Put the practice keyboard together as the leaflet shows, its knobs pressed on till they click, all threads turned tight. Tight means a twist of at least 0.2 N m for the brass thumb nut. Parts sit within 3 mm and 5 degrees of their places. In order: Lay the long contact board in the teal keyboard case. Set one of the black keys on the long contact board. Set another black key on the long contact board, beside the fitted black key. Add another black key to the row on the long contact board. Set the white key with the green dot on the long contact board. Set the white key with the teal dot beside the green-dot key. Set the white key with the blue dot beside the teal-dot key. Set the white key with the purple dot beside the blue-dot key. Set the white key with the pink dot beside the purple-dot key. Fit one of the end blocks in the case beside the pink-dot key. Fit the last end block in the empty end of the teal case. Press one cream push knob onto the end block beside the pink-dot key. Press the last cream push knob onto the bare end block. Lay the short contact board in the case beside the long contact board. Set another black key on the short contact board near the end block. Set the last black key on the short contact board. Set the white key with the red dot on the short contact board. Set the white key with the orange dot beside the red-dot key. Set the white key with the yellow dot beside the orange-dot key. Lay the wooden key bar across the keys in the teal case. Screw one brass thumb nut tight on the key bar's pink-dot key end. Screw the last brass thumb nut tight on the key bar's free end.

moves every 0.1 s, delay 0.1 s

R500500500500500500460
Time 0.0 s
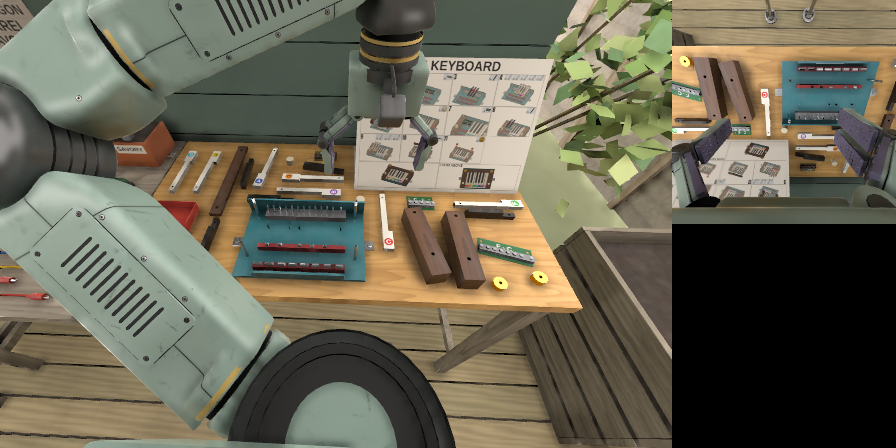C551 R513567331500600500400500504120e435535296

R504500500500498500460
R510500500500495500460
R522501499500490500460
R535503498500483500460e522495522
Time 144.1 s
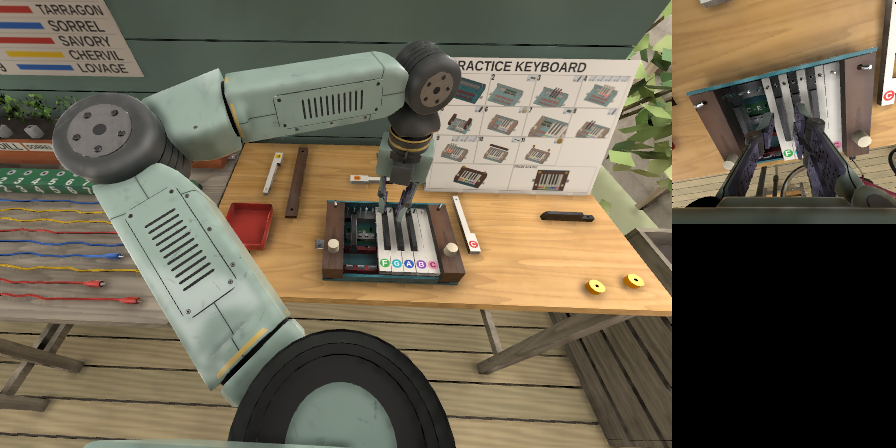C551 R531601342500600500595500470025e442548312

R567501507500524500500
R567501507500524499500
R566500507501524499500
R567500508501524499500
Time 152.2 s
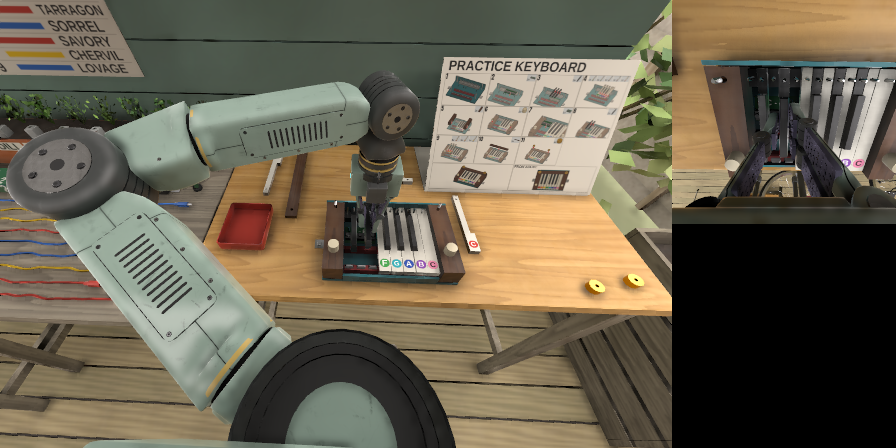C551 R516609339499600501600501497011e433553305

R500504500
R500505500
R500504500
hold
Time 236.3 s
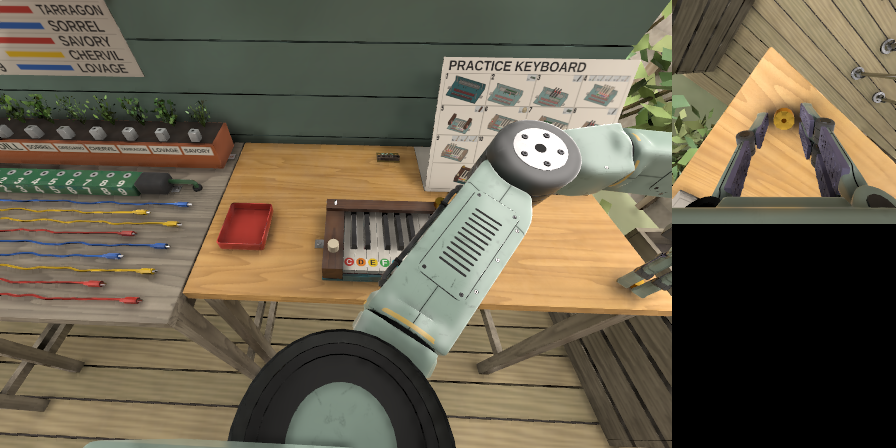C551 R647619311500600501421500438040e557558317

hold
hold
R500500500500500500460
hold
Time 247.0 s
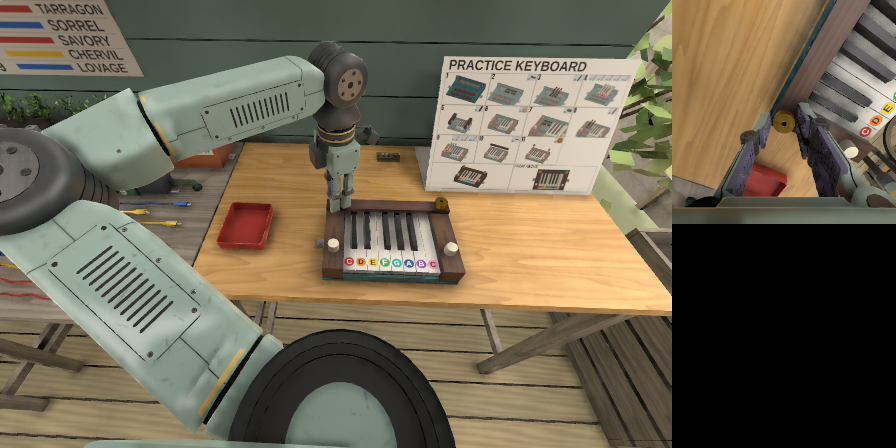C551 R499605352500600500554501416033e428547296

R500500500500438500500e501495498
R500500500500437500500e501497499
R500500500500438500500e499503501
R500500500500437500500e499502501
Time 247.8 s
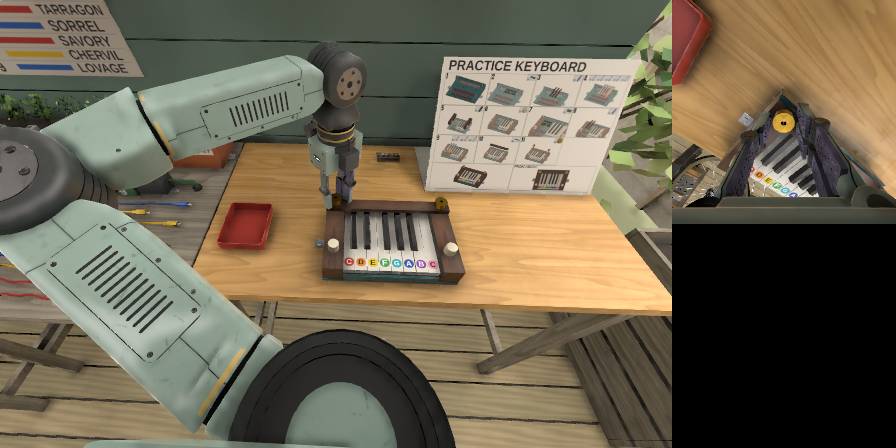C551 R499605352500600500569500572033e428547296

R501500500500438500500e500501501
R500500500500447500467
R500500500500488500500e499503501
R500500500500534500500
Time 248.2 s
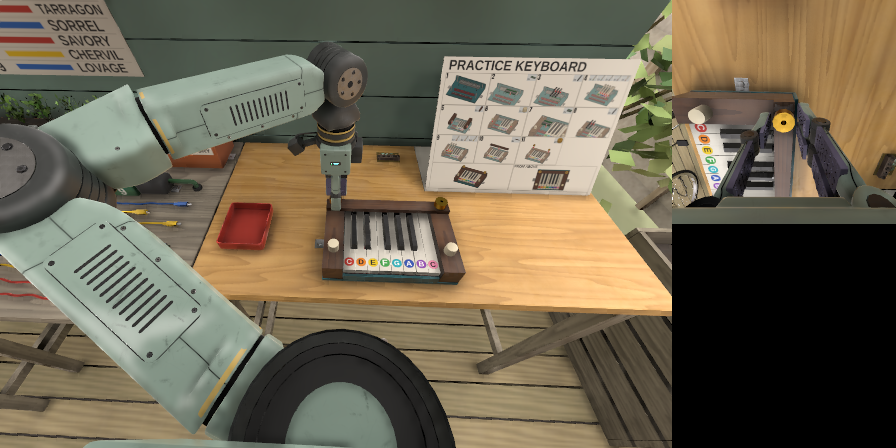C551 R499605352500600500499500600032e429546295

R500501500500557500500
R500501501500563500500
R500501501500562500500
R500501501500564500500e499523508
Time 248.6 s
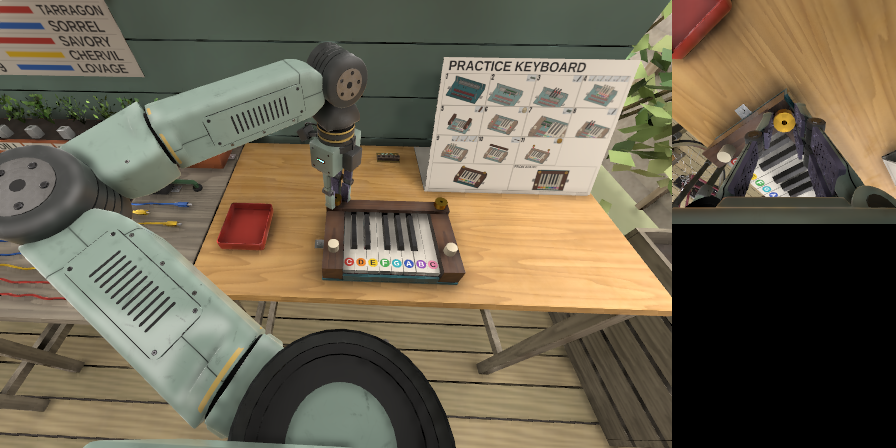C551 R499605352500600500570500572025e427553298

R500501501500564500500e499511503
R501501501500563500500e500503501
R501501501500563500500e500499500
R501501501500563500500e500499500
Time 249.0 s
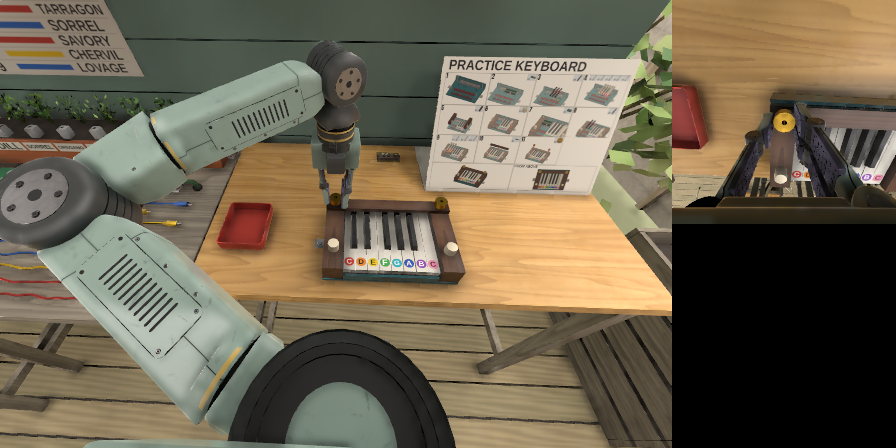C551 R499604352500600500599500490025e427558299

R501501501500563500500
R501500500500562500500e500499500
R501500500500563500500e500499500
R501500500500563500500e501495499
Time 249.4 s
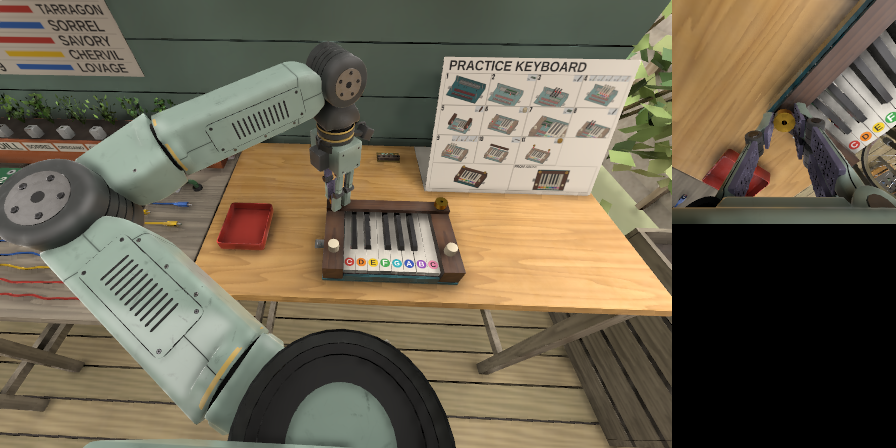C551 R499605352500600500554500416025e427559299

R501500500500563500500e501499500
R501500500500562500500
R501500500500563500500e500499500
R501500500500563500500
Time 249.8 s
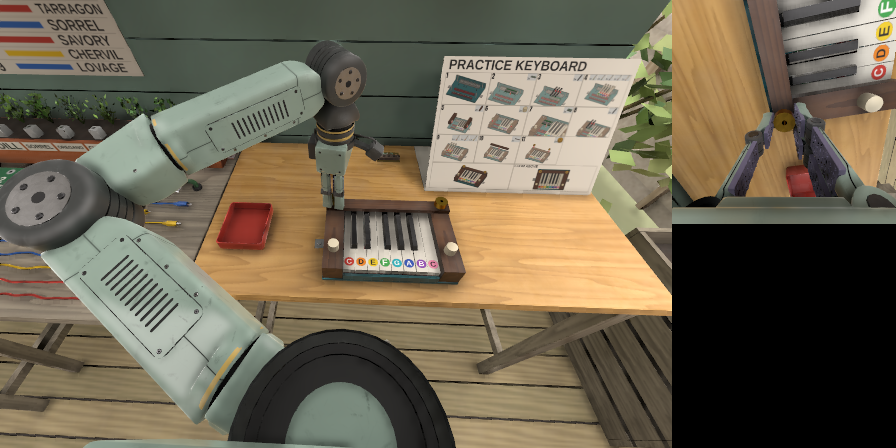C551 R499604352500600500466500406025e427559299

R501500499500561500500e500497499
R501500499500562500500e500498499
R501500499500562500500e500503501
R500500499500563500500e501499500
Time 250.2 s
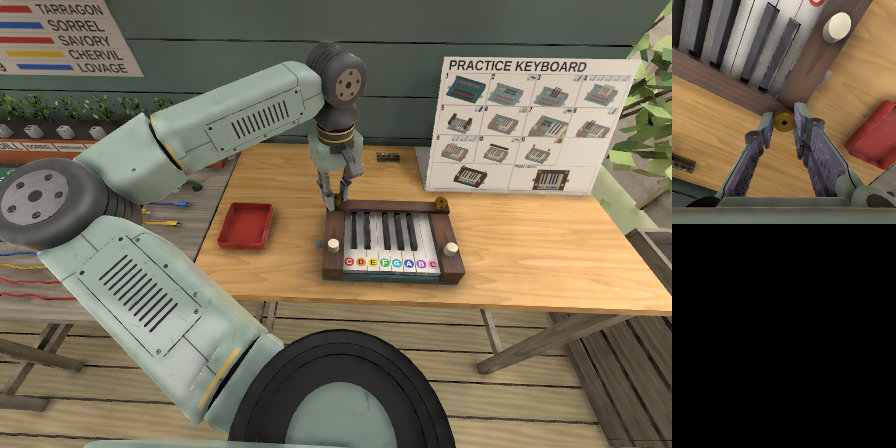C551 R499605352500600501406500467025e427558299

R500500499500562500500
R500500500500558501500
R500500500500537501500
R500500500500515500500
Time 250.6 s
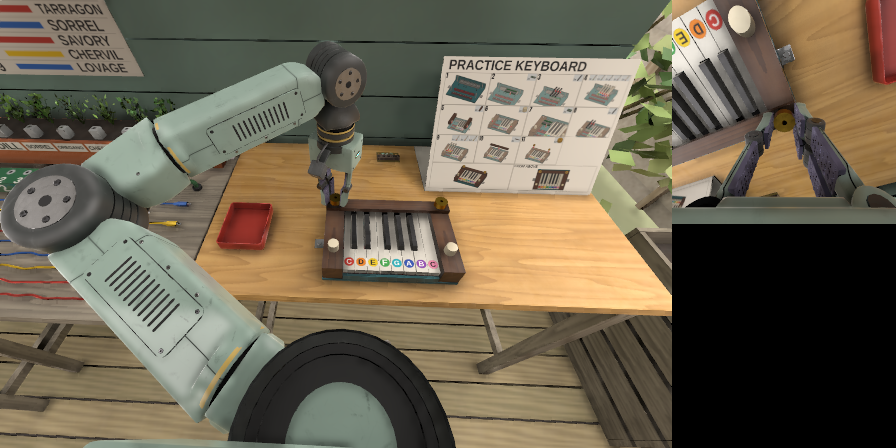C551 R499605352500600500413500549025e427561300

hold
hold
R500501500500475500510e500488496
R499501500500450500508
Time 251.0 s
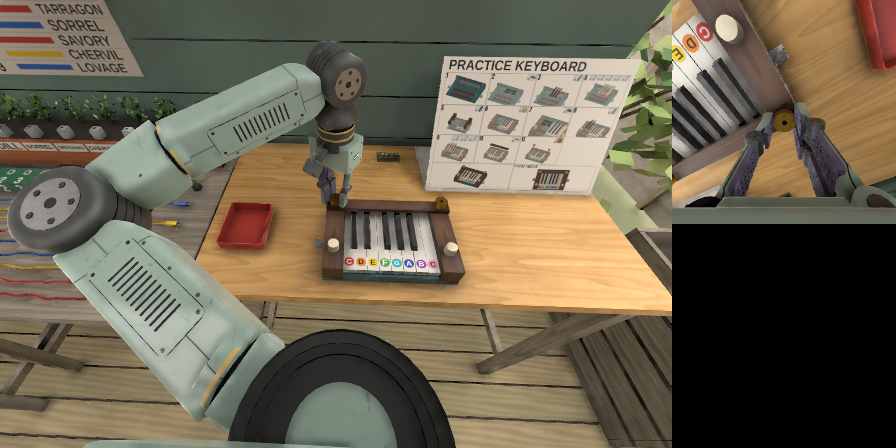C551 R499605352500600500415500553025e427562301

R499501499500439500500
R500500500500438500500
R500500500500439500500
R500500500500439500500
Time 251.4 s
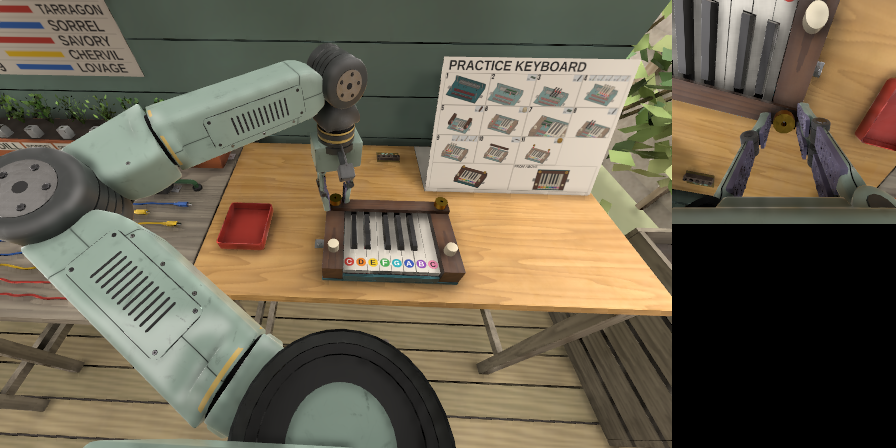C551 R499605352499600500406500466033e427554298

R500500500500438500500
R500500500501437499500e501493497
R500500500501438499500e500498498
R500500500500438500500e499502500
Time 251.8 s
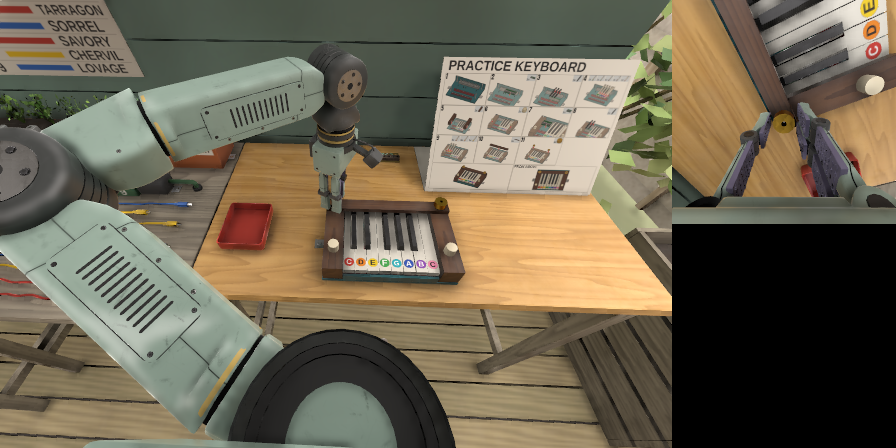C551 R499605352500600500468500405033e428547296

R500499500500438500500e501499500
R500500500500438500500e499503501
R500500500500437500500e499499499
R500500500500438500500e499503501
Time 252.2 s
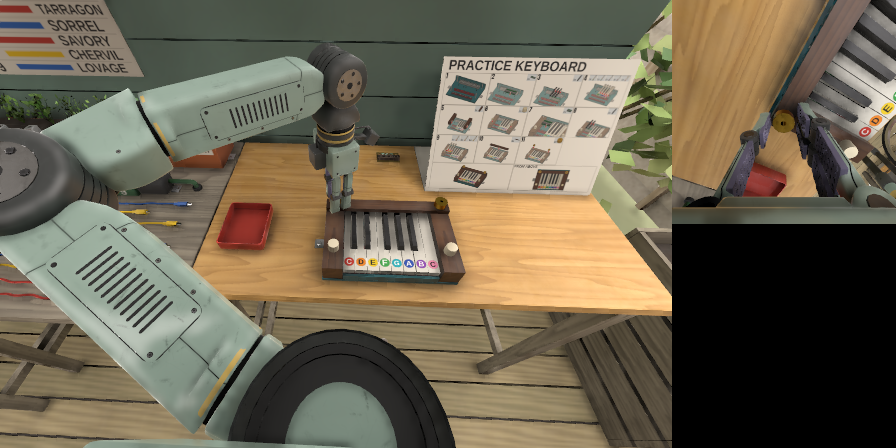C551 R499605352500600500554500416033e428548296

R500500500500438500500
R500500500500439500500e499500499
R500500500500438500500e501497499
R500501500500439500500e499503501
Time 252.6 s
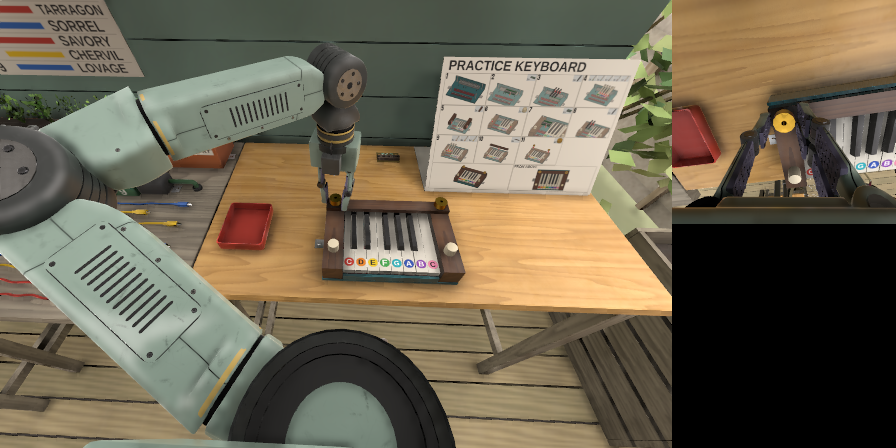C551 R499605352500600500600500491033e428547296

R500500500500439500500e500498499
R500500500500438500500e499503501
R500500500500439500500e501498499
R500500500500438500500e500502501
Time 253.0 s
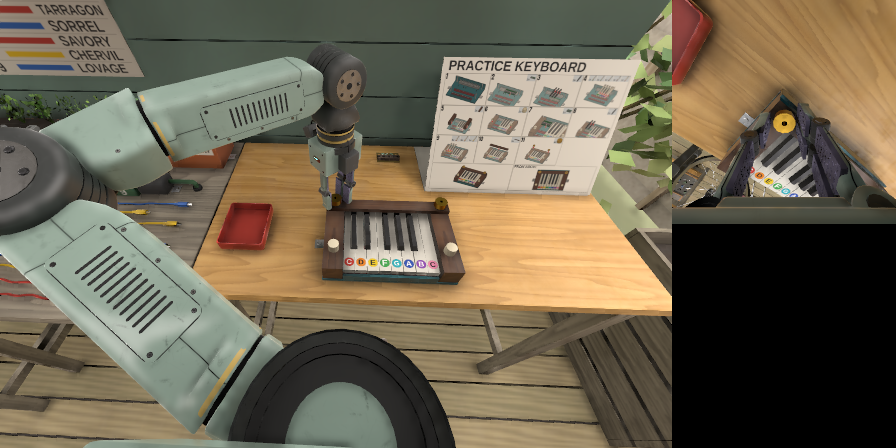C551 R499605352500600500570500572033e428547296

R500500500500437500500e501497499
R500500500500446500467
R500500500500489500500
R500499500500534500500e497515505
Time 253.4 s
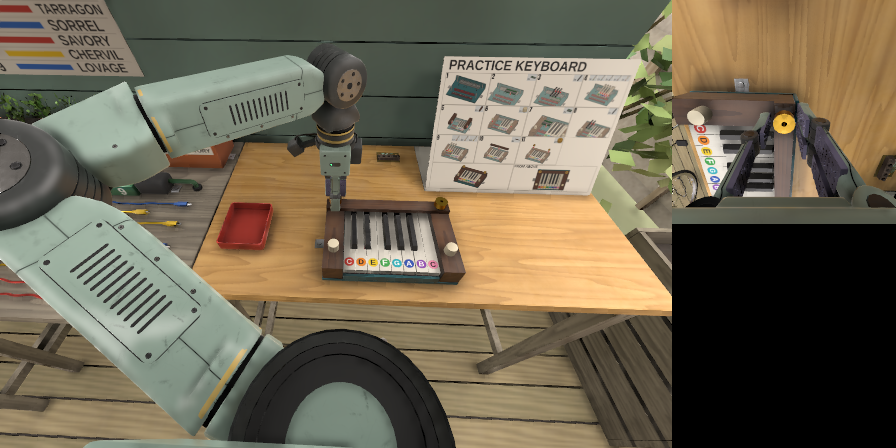C551 R499605352500600500502500600032e429545295

R500500500500557500500
R500500500500562500500
R500500500500562500500
R500500500500563500500
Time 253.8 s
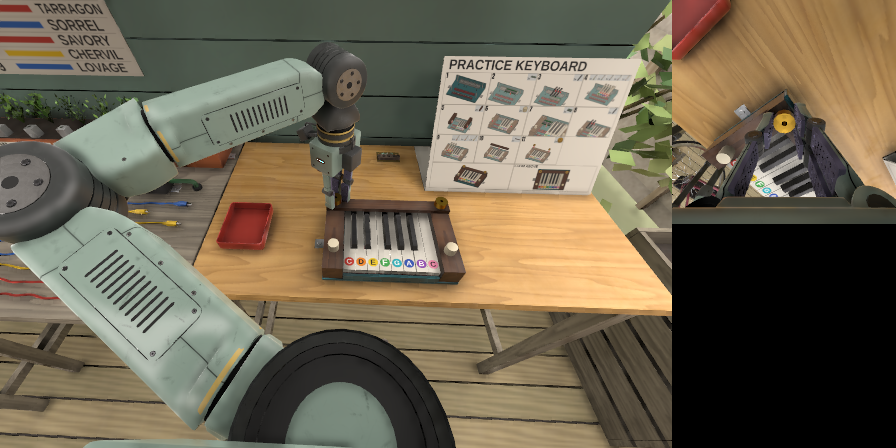C551 R499605352500600500571500571025e428552297

R500500500500562500500
R500500500500562500500e500507503
R500500500500563500500
R500500500500563500500e500497499
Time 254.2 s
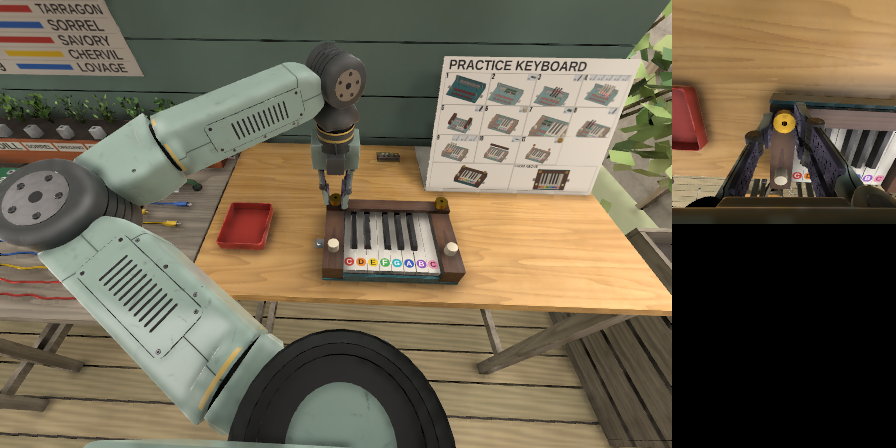C551 R499605352500600500599500489025e427558299

R500500500500563500500e501495499
R500500500500563500500
R500500500500562500500e501500501
R500500499500562501500
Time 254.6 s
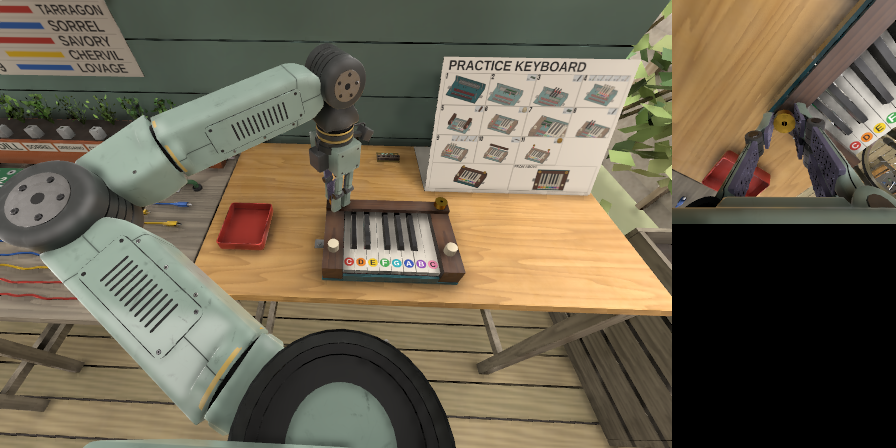C551 R499605352500600500553500415025e427559299

R500500499500562501500e501495499
R500500499500562500500e501496499
R500500499500563500500
R500500499500562500500e500500500
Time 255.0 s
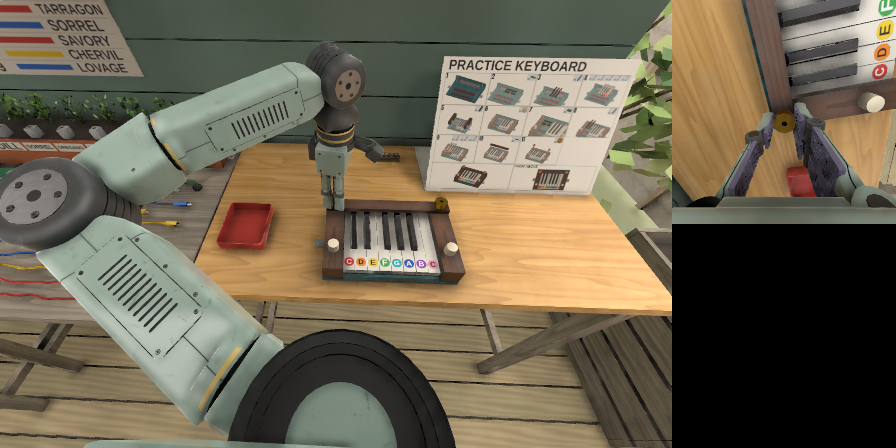C551 R499605352500600500467500406025e427558299

R500500499500563500500
R500500499500562501500e501497500
R500499499500563501500e501497500
R500499499500561500500e500500500
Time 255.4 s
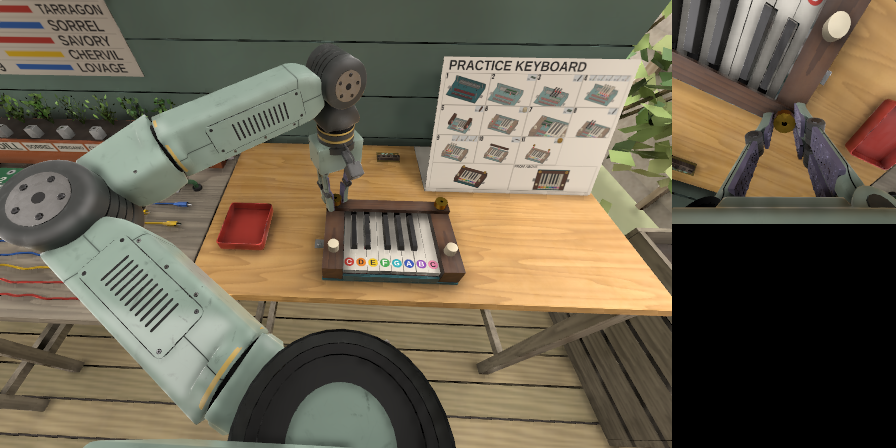C551 R499605352500600501405500468025e427559299

R500499500500562500500e501498500
R500499500500558501500
R499499500500537501500
R499499500500515500500
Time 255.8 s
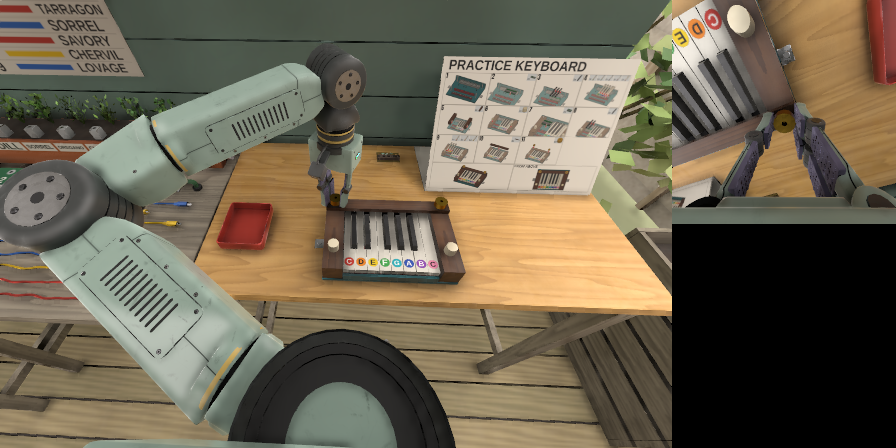C551 R499605352500600500413500549025e427559299

hold
hold
R499499500500475500510
R499499500500450500508e501481494
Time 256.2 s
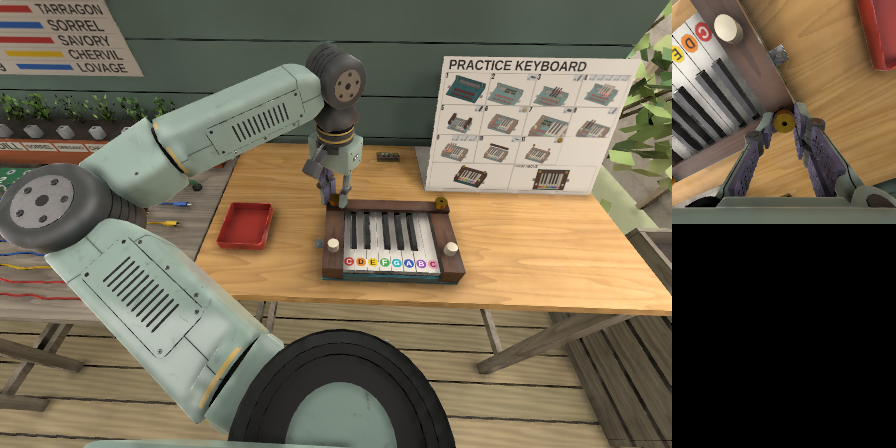C551 R499605352500600500414500551025e427560300

R499499500500439500500
R500499500500437500500
R500500500500438500500
R500500500500437500500
